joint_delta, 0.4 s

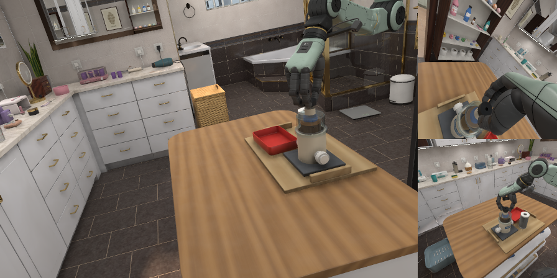R joints -44 3 107 3 -73 -6, 425 377 995, 0 0 -100, 64 77 0, 29, tips 20 31 148, 31 79 150, 8 79 150, -13 52 68. Torso joints 834. Camera 532 1219 1271, 22 -90 -39, -97 -16 -18

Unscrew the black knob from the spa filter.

R576549439712423151485t501514497i499495499m500494498r500499500
